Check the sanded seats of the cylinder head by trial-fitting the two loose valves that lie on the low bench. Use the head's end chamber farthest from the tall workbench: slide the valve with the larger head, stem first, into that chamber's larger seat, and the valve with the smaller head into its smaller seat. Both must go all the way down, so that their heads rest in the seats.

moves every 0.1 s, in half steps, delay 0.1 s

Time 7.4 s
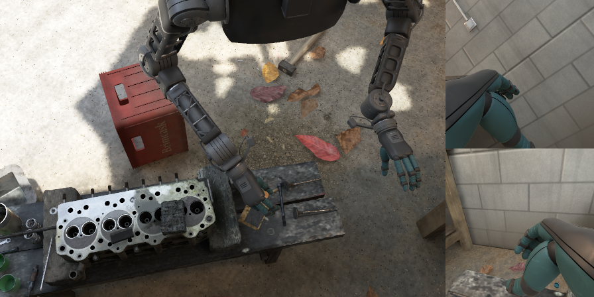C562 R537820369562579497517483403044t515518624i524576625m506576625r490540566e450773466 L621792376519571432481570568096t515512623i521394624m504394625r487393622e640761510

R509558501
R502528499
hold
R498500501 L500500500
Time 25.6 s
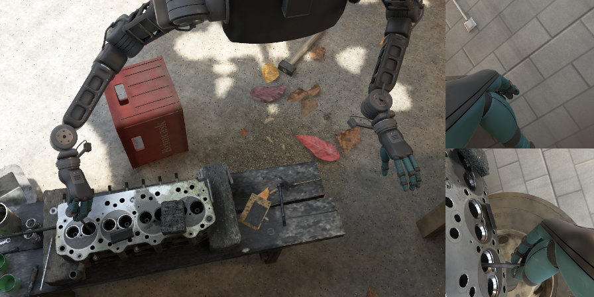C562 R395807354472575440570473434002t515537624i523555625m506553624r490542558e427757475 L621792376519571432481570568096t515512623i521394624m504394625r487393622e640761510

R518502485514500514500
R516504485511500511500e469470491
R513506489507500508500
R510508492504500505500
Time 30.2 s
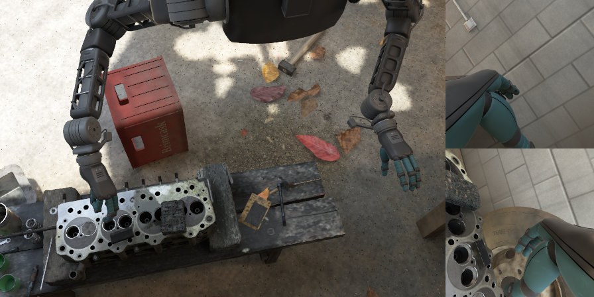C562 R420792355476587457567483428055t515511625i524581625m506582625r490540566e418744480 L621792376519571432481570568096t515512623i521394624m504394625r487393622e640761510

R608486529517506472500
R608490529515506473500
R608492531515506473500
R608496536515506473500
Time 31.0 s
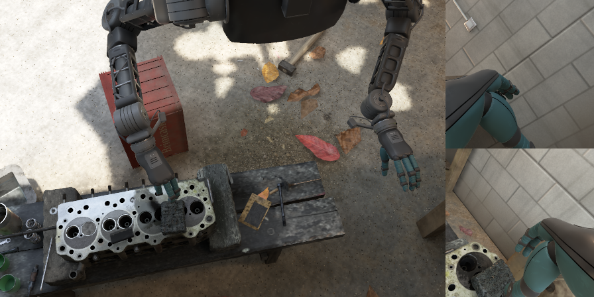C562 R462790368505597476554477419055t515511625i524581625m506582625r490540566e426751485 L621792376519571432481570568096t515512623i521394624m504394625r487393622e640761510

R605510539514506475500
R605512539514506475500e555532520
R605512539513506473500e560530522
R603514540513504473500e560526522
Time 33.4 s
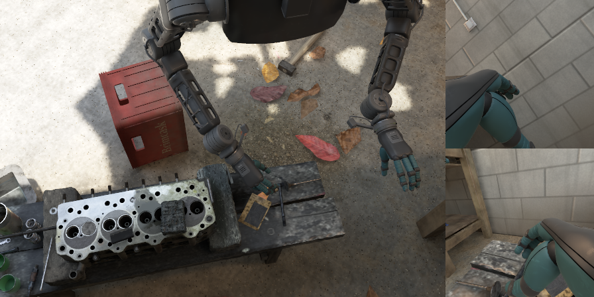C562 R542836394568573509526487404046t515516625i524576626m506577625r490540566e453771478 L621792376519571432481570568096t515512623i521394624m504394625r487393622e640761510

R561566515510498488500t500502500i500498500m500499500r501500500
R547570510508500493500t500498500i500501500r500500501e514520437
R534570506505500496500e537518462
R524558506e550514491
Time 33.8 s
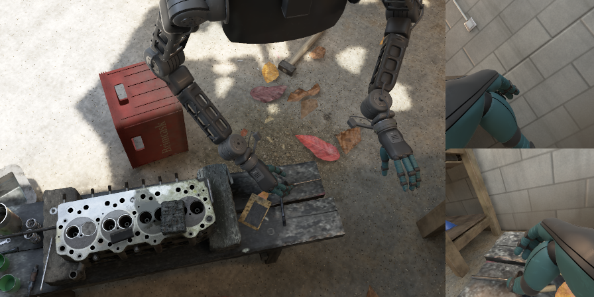C562 R552848397573567513526490404041t515519624i524574625m506575625r490540565e454774468 L621792376519571432481570568096t515512623i521394624m504394625r487393622e640761510

R517544506
R508530503
R503520501
hold
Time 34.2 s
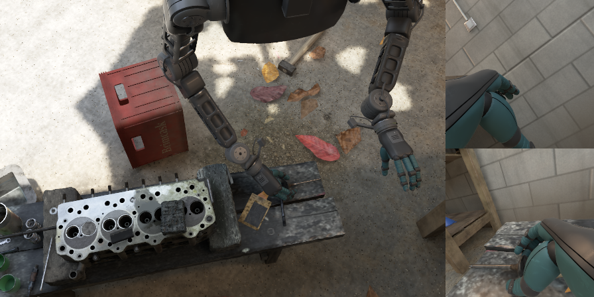C562 R557858398574566514527491404044t515517624i524576625m506576625r490540566e465777468 L621792376519571432481570568096t515512623i521394624m504394625r487393622e640761510

Rm500501500
R501506502
Rm499501501
Rt499500500
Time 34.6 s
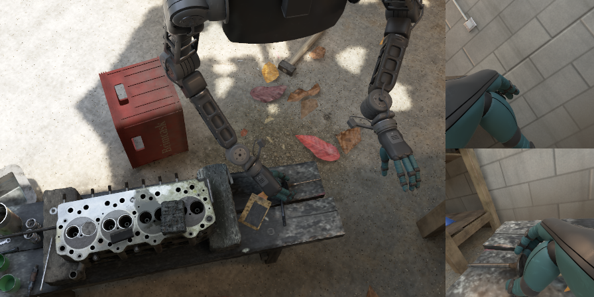C562 R556858398573566514527491404044t516517624i524576625m507575625r490540566e466777468 L621792376519571432481570568096t515512623i521394624m504394625r487393622e640761510

R501504504t499505500i500495500m499496501
R502504506
R505502509i500495500m499495500
R507502512t500504500i500495500m499495500
R505502513t500504500i500495500m500495500
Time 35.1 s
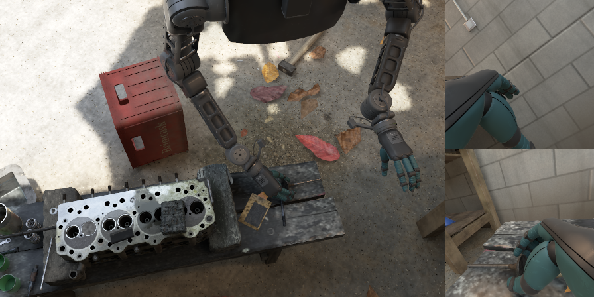C562 R557858398573566514526490404035t515522624i524570625m507572625r490540566e466777469 L621792376519571432481571568096t515512623i521394624m504394625r487393622e640761510

Rt500504500i500495500m500495500
Rt500504500i500495500m500495500
Rt500504500i500495500m499494500
R500502504t500504500i500495500m499494500
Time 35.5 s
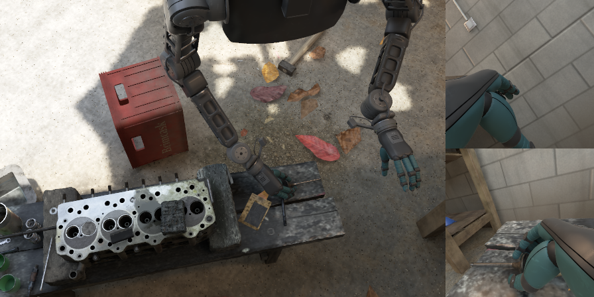C562 R557858399574566514526491404025t515527624i524564625m507568626r490540566e466777469 L621792376519571432481571568096t515512623i521394624m504394625r487393622e640761510

Rt500504500i500495500m499494499
Rt500504500i500495500m500493499
Rt500504500i500496500m500494499
Rt500504500m500494500
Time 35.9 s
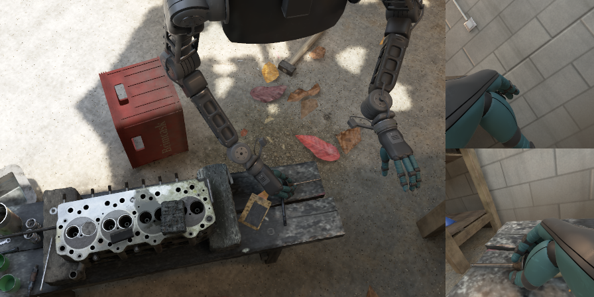C562 R558857399574566514526491404014t515531624i524558626m507563625r490540566e466777469 L621792376519571432481570568096t515512623i521394624m504394625r487393622e640761510

Rt499500500i500499500m500494500
Rt500504499i499496499m499497499
Rt501515495i498492497m499494496r500500498
Rt502524491i497488495m499490494r500500497
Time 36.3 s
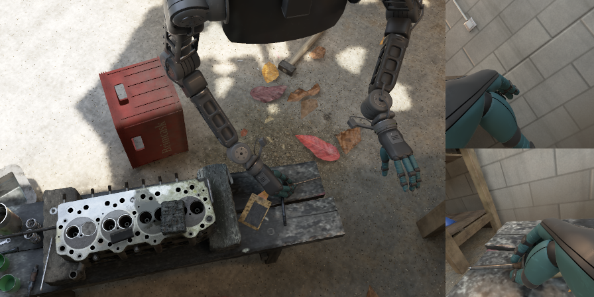C562 R558857399574566514526491404008t515535624i524555625m507559625r490540566e466777469 L621792376519571432481571568096t515512623i521394624m504394625r487393622e640761510

Rt502521491i498489495r500500497
Ri498488495m499492497r500500497
Rt503519492r500500497
Rr500500497
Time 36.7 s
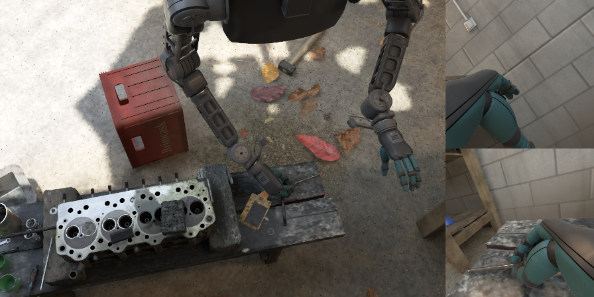C562 R558858399574566514527491404001t515539623i524554625m506556623r490541562e466777469 L621792376519571432481570568096t515512623i521394624m504394625r487393622e640761510

Rt503517494i497490496m500494498r500501497
R496492501t503516494r500501497
R494480502t503515494m500495498r500501497
R494458500t502511496i498492497m500496499e442492484
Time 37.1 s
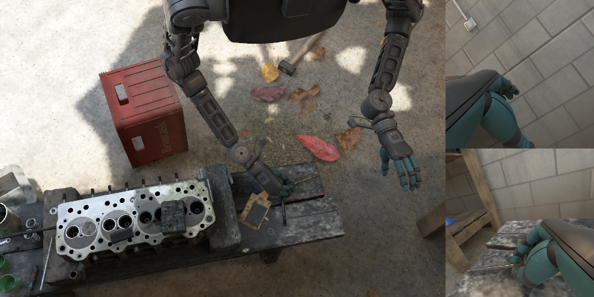C562 R557857399573566514527491404002t515538623i524554625m506557624r490542558e463777468 L621792376519571432481570568096t515512623i521394624m504394625r487393622e640761510

R491438499t502508498i499494498m500498500r500501498e442488494
R490422497t502508497e471486530
R493424498t503510497m499497499r500501499e504486556
R498452501502500499500t503512496i498493498m499494498e512490542
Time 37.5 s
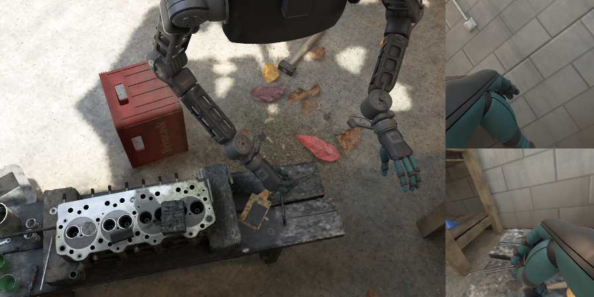C562 R555844398573567514527491404003t514538623i524553625m507557625r490543556e457774473 L621792376519571432481571568096t515512623i521394624m504394625r487393622e640761510

Rt503513496i498492497e506496515
Rt503512496m500495498
Ri498493497m500496498
R497498499t503511497i498494498m500497499
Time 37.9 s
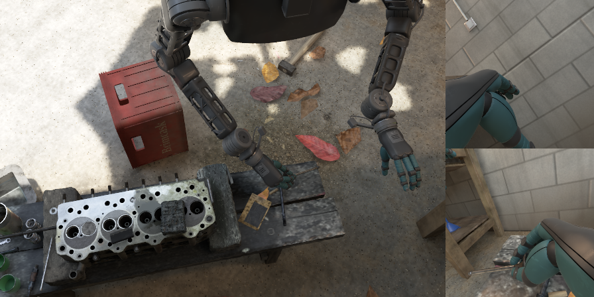C562 R555840398573566514527491404002t514537623i524552625m506556625r490543556e457773475 L621792376519571432481570568096t515512623i521394624m504394625r487393622e640761510

Rt503510497
R501500502i499494498
Rt503509497m500497499
Rt503508498i499495498m500498499
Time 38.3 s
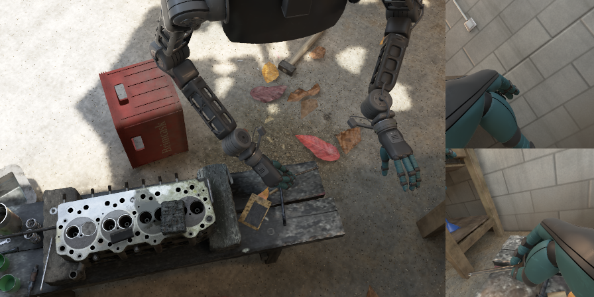C562 R555840399573566515527492404003t514537624i524553625m506557625r490543556e457773475 L621792376519571432481570568096t515512623i521394624m504394625r487393622e640761510

R499500498
Rt503507498i499496498
hold
Rm500498499
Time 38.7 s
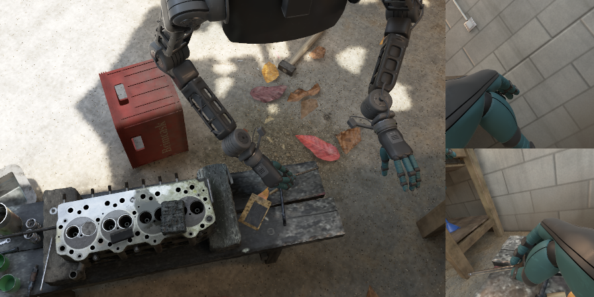C562 R555840398573566514527491404003t515537624i524553625m506557625r490543556e457773475 L621792376519571432481570568096t515512623i521394624m504394625r487393622e640761510

hold
Rt503508498
R502512499i498495498m499497499
R505534502t503508497
R507552502
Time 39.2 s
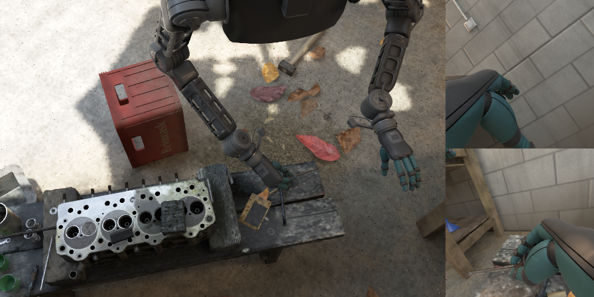C562 R555842398573566514527491404003t515537624i523553625m506557625r490543556e457774474 L621792376519571432481570568096t515512623i521394624m504394625r487393622e640761510

R506556500e484510437
R504552499t503510497i499493498m500497499e505510462
R503544501e531510497
R506536504t503511496i499493497m500496498e545508517
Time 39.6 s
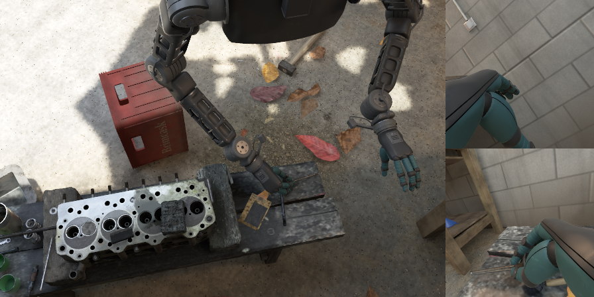C562 R556853398573566515527491404003t515537624i523553625m506557625r490543556e457776465 L621792376519571432481571568096t515512623i521394624m504394625r487393622e640761510

R506528504t502509497i499494497m500497499
R503520501t502507498i499496498m500499499
Rm500499500
Ri498495498
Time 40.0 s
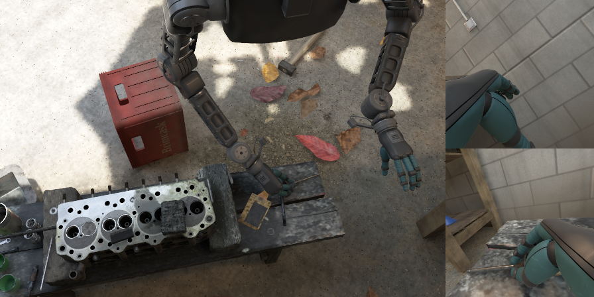C562 R557857399574566515527492404003t516537624i524553625m506557624r490543556e463777467 L621792376519571432481570568096t515512623i521394624m504394625r487393622e640761510

Rt502510497i498494498m500498499
R500502500t502511497i498493498m500497499
Rt502510497i499494498
Rt501504499i499497499m500499500
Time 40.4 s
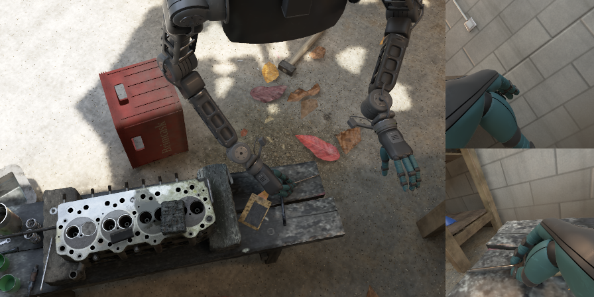C562 R557857399574566515527492404003t516537624i524553625m506557625r490543556e463777467 L621792376519571432481570568096t515512623i521394624m504394625r487393622e640761510

Rt500499500i500501500m500501500
Rt500497500i500503500m500503500
Rt500495500i500506500m500505500
Rt500485500i501515500m500514500r500498504
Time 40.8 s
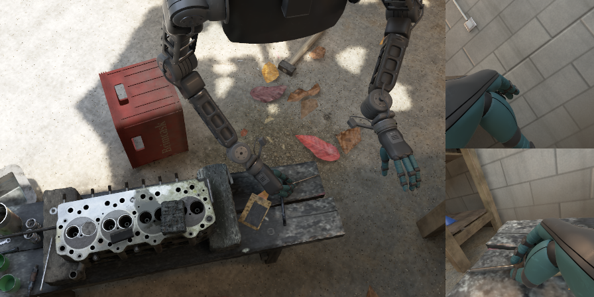C562 R557857399573566515527492404007t515535624i524556625m506558624r490543556e463777467 L621792376519571432481570568096t515512623i521394624m504394625r487393622e640761510

Rt500487501i500514500m500517501r500499505
Rt500492500i500511500m500516500r500499505
Rm500510500
Rm500500501r500500503
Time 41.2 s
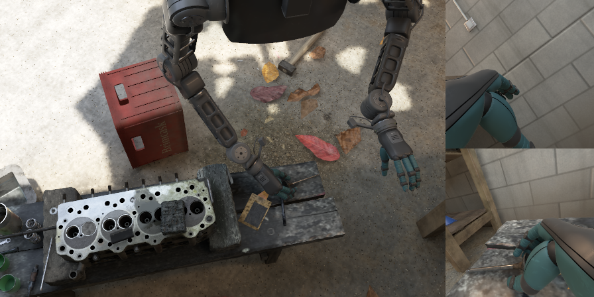C562 R557858399573566515527492404038t515522624i524572625m506578625r490541561e463777467 L621792376519571432481570568096t515512623i521394624m504394625r487393622e640761510

Rm500495501r500500503
Rr500499504
Rm500497500r500499505
Rr500499505
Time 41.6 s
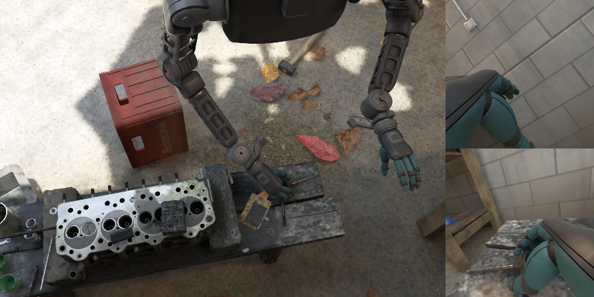C562 R557857399573566515527492404036t515522624i524572625m506574626r490541565e463777467 L621792376519571432481570568096t515512623i521394624m504394625r487393622e640761510

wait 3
Rr501499500
hold
hold
R503502503500494500500t500504500i500495500m500494500r500501498
R503502503500486500500r499501497
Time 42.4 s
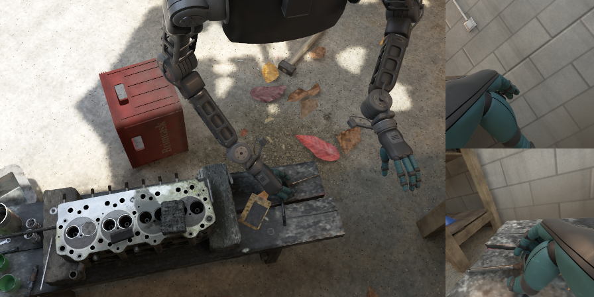C562 R557857399573566515527491404035t515522624i524572625m506572626r491539569e463777467 L621792376519571432481570568096t515512623i521394624m504394625r487393622e640761510

R503504503500482500500i500495500m500494500
R501506504500482500500t499503501i500494500m500494500
R502506506502488499500t499503501i500495500m500494500
Rt500504500i500494500m500494500
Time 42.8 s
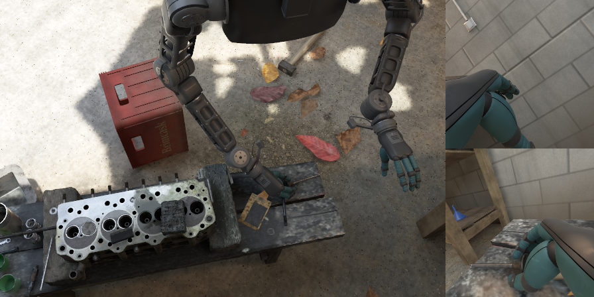C562 R558857399571567523538491408023t515527625i524563626m507565626r490540566e461777462 L621792376519571432481571568096t515512623i521394624m504394625r487393622e640761510

Rt500506500i500494500m499493500
Rt500506500i500494500m499493500
R500506506t500506500m499493499
Rt500502500m500497499
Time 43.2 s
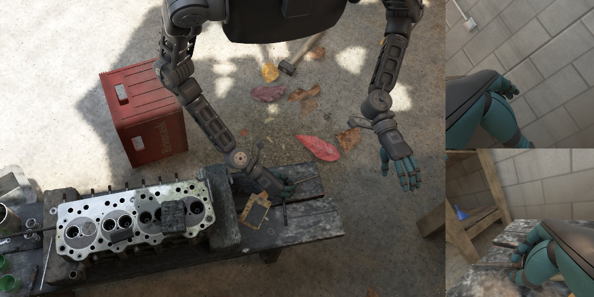C562 R558857399571566523538491408011t515533625i524557626m507560627r490540566e461777461 L621792376519571432481571568096t515512623i521394624m504394625r487393622e640761510

Rt501510497i499494498m499493497r500501499
Rt502519493i498490496m499489495r500500497
Rt501519492i497489495m499489494
Rt501515494m499489495r500500497
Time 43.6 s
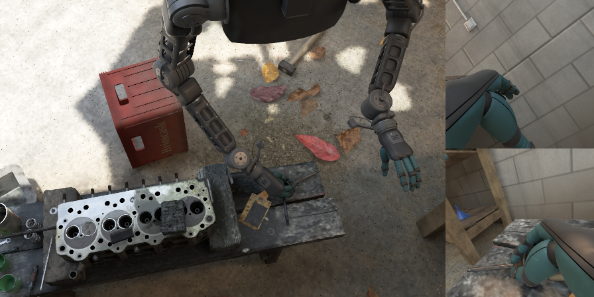C562 R558857399571566523538491408002t516539623i524555625m507557624r490540564e461777461 L621792376519571432481571568096t515512623i521394624m504394625r487393622e640761510

Rt501514495m499491497r500500497
Rt501516494i498489496m499491497
Rr500501497
hold
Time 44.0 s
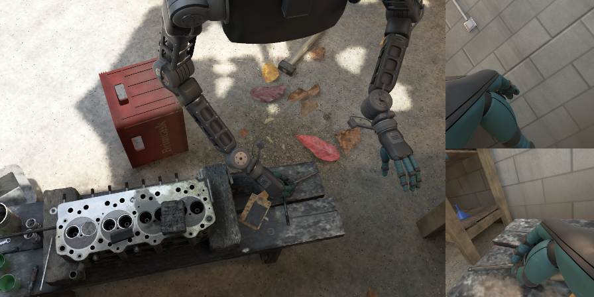C562 R558857399571566524539491408002t515538623i523554625m506556624r490541560e461777461 L621792376519571432481571568096t515512623i521394624m504394625r487393622e640761510

Rt501515494i498490496m500492497r500501497
Rt501514495m500493497
Ri498491496r500501498
Rt500513496m499494498r500501498
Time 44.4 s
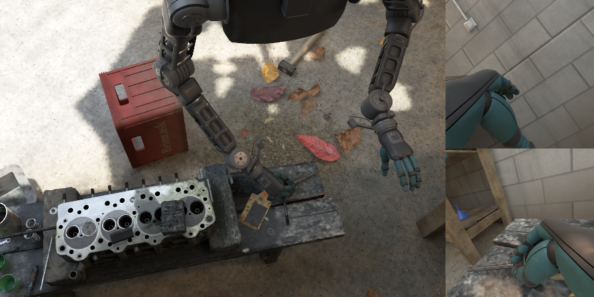C562 R558857399571566524539491408002t515538623i523554625m507556624r490542557e461777461 L621792376519571432481571568096t515512623i521394624m504394625r487393622e640761510

Rt500512496i499491497
Rr500501499
Ri498492497
R497500503t500511496
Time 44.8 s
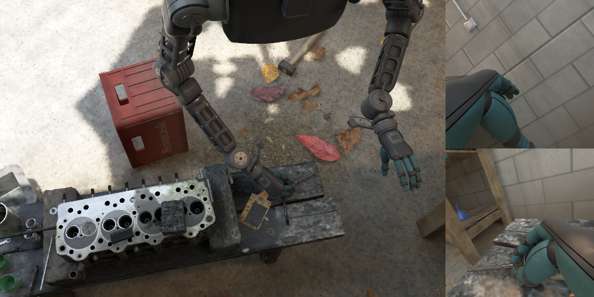C562 R558857399571566524539491408002t515538623i524554625m506556625r489543556e461777461 L621792376519571432481571568096t515512623i521394624m504394625r487393622e640761510

R495490504i498493497m499495498
R494470502t500510497
R493446498t501508498i499495498m500496499
R490428495t502506498i500497499
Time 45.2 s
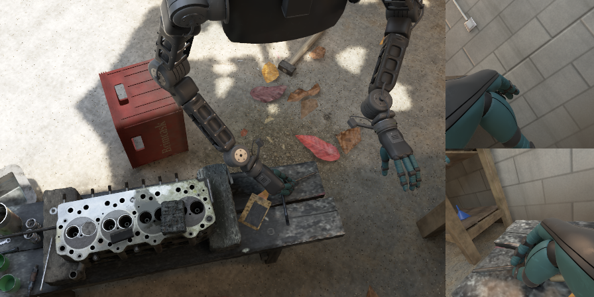C562 R557852400571566524538492408000t513539623i523551624m506556625r489543555e454776459 L621792376519571432481570568096t515512623i521394624m504394625r487393622e640761510

R490422495t502506498m500495498
R494438496t502507498
R501470502t501508498m500494498
R503492503t501507498m500495498
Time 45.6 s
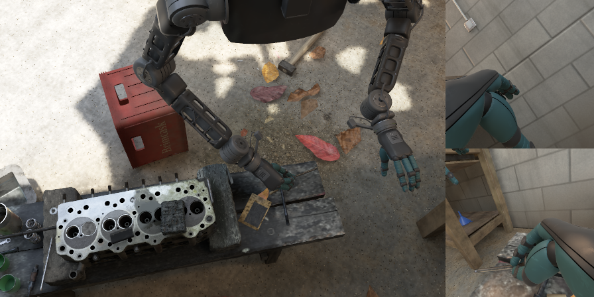C562 R555840399571566524538491408000t514539623i524551624m506556625r489543555e448773461 L621792376519571432481570568096t515512623i521394624m504394625r487393622e640761510

hold
Rt501505498m500496498
Rt501504499i499499500
Ri499500500
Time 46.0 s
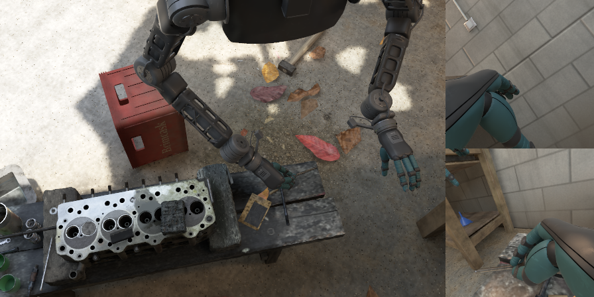C562 R555840399571566523538491408000t514539623i523551624m507556625r489543555e447773461 L621792376519571432481570568096t515512623i521394624m504394625r487393622e640761510

R505510502501504497500t501504499
R507526502500510496500m499497499r500500501e506504489
R508536499502514493500t501504499e536512522
R510544498501516491500e574516559
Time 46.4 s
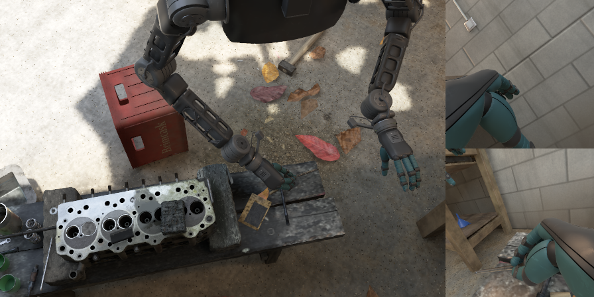C562 R556843399573565521534491407000t514539623i523551624m506556625r489543556e448774459 L621792376519571432481570568096t515512623i521394624m504394625r487393622e640761510

R514552503499520487500e607516577
R513552506498518490500e602508559
R507544502498512494500e579504532
R500530496e549502511
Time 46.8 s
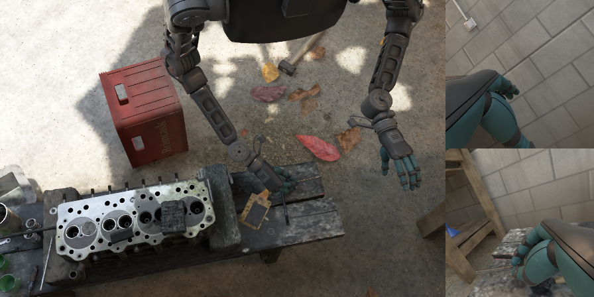C562 R559854400580559511522489403000t515539624i523551624m506556625r489543556e469776472 L621792376520571432481570568096t515512623i521394624m504394625r487393622e640761510

R496522495500502500500t500502500i501500501r500499501e528502500
R499512498r500499502e513502499
R501506502t500501499m500497499
Ri500501500m500498500r500499502
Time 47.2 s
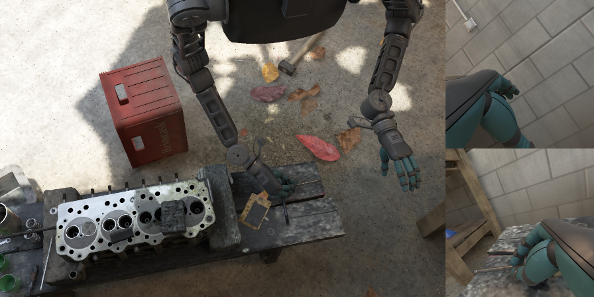C562 R559857399580559511521489403001t515538624i524552625m506556625r489542558e473777473 L621792376519571432481570568096t515512623i521394624m504394625r487393622e640761510

Rm500499500
Rt499501500r500499502
Rt500501500
Rt500501500m500499500r500501500
Rt500499500i500501500m500501500r500501499
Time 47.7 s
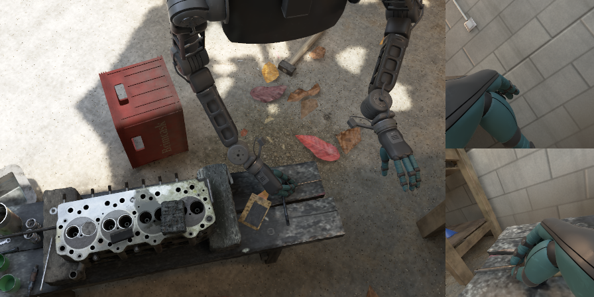C562 R559857399580559510521489403002t515538624i524553625m506556626r489541560e473777473 L621792376519571432481570568096t515512623i521394624m504394625r487393622e640761510

Rt500496500i500503500m500504500
Rt500494500i501507500m500507500
Rt500485500i501517500m500515499r500500502
Ri500516500r500500504
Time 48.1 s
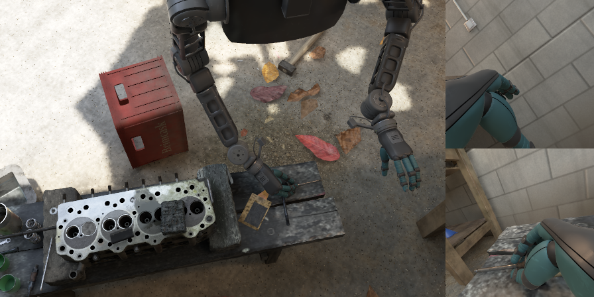C562 R559857399580559510521489403018t515530624i524561625m506565626r489542559e473777473 L621792376519571432481570568096t515512623i521394624m504394625r487393622e640761510

Rt500492501r501500506
Rm500502500r501500506
Rt500499500r501500505
Rr500499505
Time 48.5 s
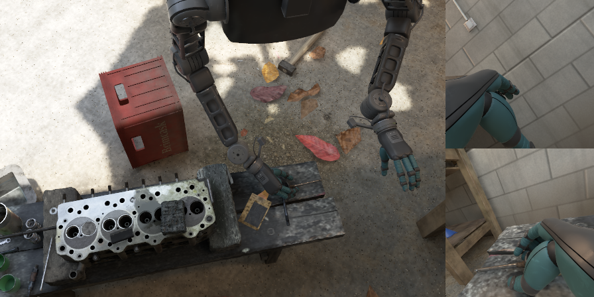C562 R559857399580559510521489403035t515522624i524572625m506572625r490541566e473777473 L621792376519571432481570568096t515512623i521394624m504394625r487393622e640761510

Rr500499504
R503502501
hold
Rr500499501
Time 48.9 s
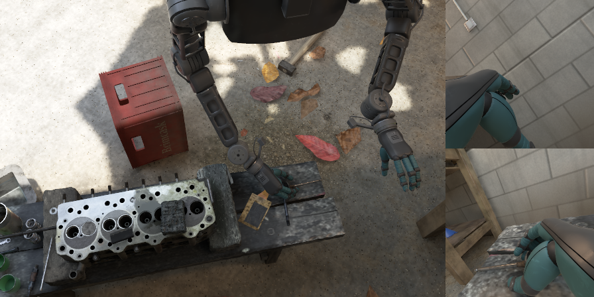C562 R559857399580559511521489403036t514522624i524572625m506572625r490540569e473777473 L621792376519571432481570568096t515512623i521394624m504394625r487393622e640761510

hold
R500500500498498507500r500500499
R503500501498496518500r500501498
R502498499496496523500r500501497
R499498498497498520500r500500498
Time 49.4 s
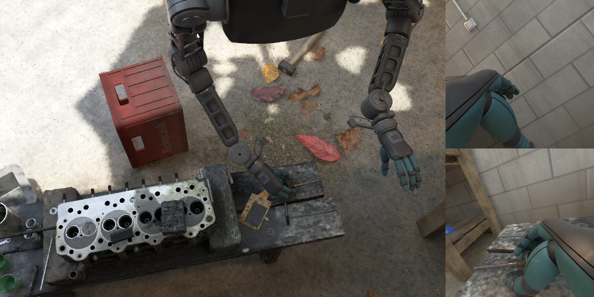C562 R559857399577563511523490403036t514522624i524572625m506572625r490540569e470777471 L621792376519571432481570568096t515512623i521394624m504394625r487393622e640761510

R510488494494498513500e424498414
R509490496495498510500r500500499e419492379
R498500501498498518500e430484364
R486508503499498526500
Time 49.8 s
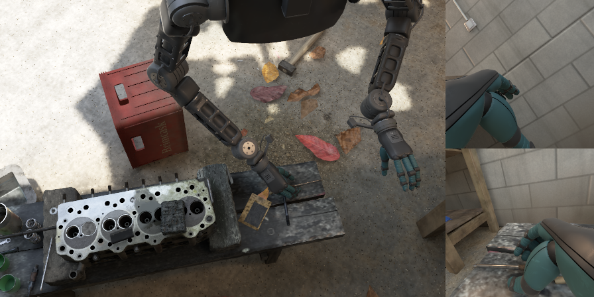C562 R561855398569571510525488404036t514522624i524572625m506572625r490540567e455776455 L621792376519571432481570568096t515512623i521394624m504394625r487393622e640761510

R490506506498496522500
hold
R503502507501498504500
hold
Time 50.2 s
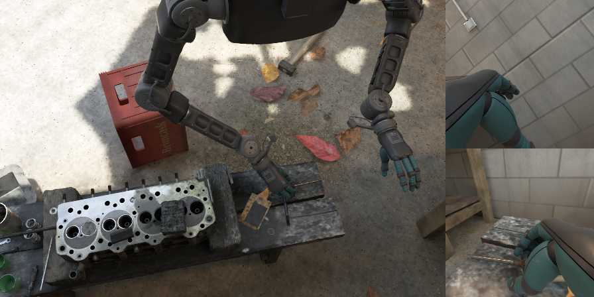C562 R558857399559580510528491404036t514522624i524572625m506572625r490540566e448773438 L621792376519571432481570568096t515512623i521394624m504394625r487393622e640761510

R501500497500500500500
hold
hold
hold
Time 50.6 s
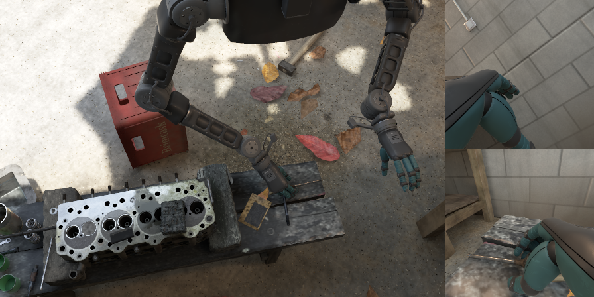C562 R559857398559580510528491404036t514522624i524572625m506572625r490540566e449774438 L621792376519571432481570568096t515512623i521394624m504394625r487393622e640761510

hold
R500498500
R500498500
hold
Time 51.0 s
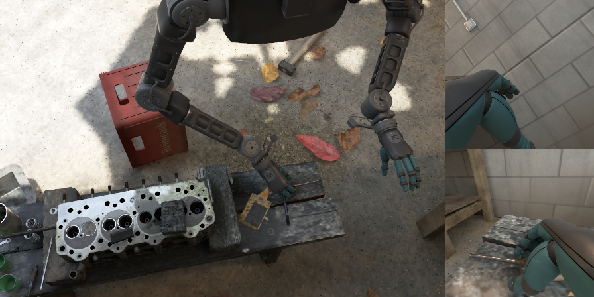C562 R559857399559580510528491404036t514522624i524572625m506572625r490540566e449773438 L621792376519571432481570568096t515512623i521394624m504394625r487393622e640761510

hold
R503502497
R507502491
R507504491
R504506494
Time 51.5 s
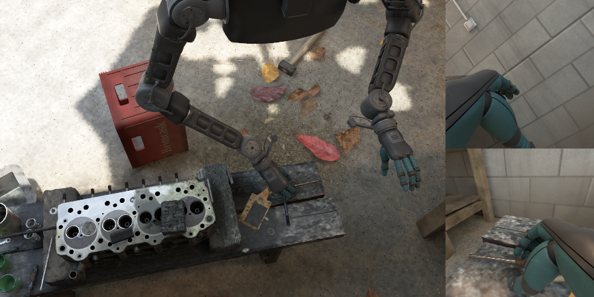C562 R559857398559580510528491404035t514522624i524572625m506572625r490540566e450774437 L621792376519571432481570568096t515512623i521394624m504394625r487393622e640761510

R500506500m500501501
hold
Rt500500501
Rm500503502
